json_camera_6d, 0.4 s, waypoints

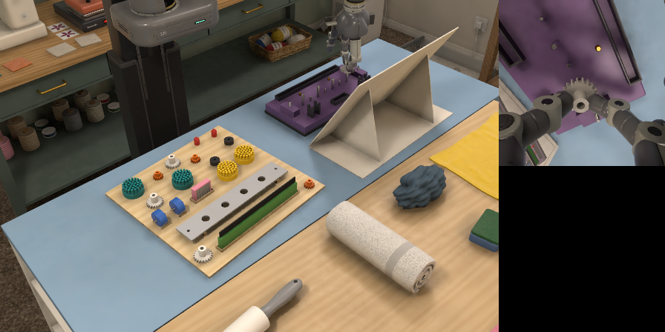R 303 -322 1687, 3 73 68, -18 -67 72, 13, tips 0 -21 175, 30 95 177, 0 16 178, -30 95 177. Base. Camera 1808, -4 -77 -64
{"arm": {"position": [0.303, -0.322, 1.687], "rotation": [-0.983, 0.143, -0.112, -0.179, -0.667, 0.723], "gripper": 0.013, "thumb": [0.000, -0.021, 0.175], "index": [0.030, 0.095, 0.177], "middle": [0.000, 0.016, 0.178], "ring": [-0.030, 0.095, 0.177]}, "base": [0.000, 0.000, 0.000]}

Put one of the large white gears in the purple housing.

{"arm": {"position": [0.303, -0.313, 1.696], "rotation": [-0.983, 0.144, -0.111, -0.179, -0.667, 0.724], "gripper": 0.000, "thumb": [0.000, -0.014, 0.173], "index": [0.030, 0.094, 0.177], "middle": [0.000, 0.006, 0.174], "ring": [-0.030, 0.094, 0.177]}, "base": [0.000, 0.000, 0.000]}
